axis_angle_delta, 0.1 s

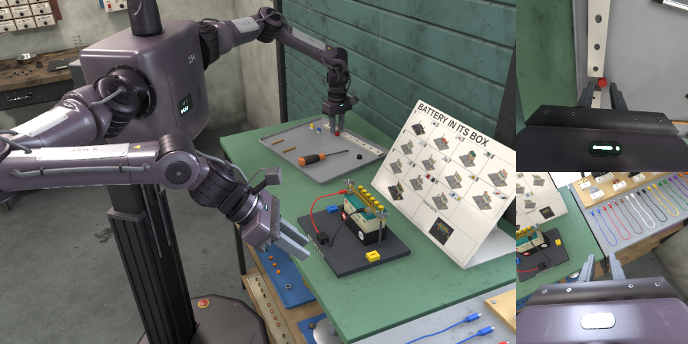R 494 -314 267, 68 19 -71, 27 -96 0, 26. L 392 638 30, 0 0 -100, -64 -77 0, 29. Base. Camera 660 -906 814, -32 79 -52, 94 32 -8

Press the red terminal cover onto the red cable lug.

right position: 0.0 0.0 0.0
left position: 0.0 0.0 -1.0; rotation: 0.49 -0.85 0.19 0.1
base: 0.0 0.0 0.0
